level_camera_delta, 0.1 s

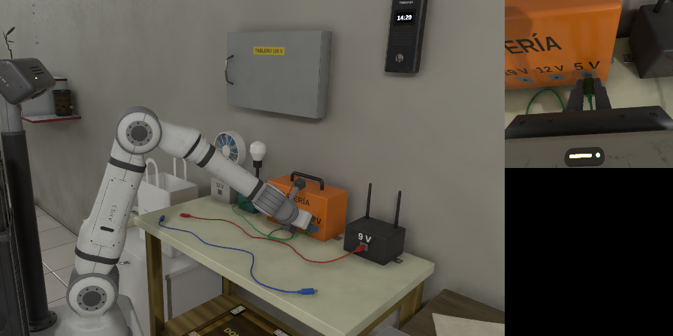R 180 505 1153, 58 59 56, 70 0 -71, 16. Camera 551, 1 27 96, 100 -2 0

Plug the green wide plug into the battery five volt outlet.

R506499505500500500484
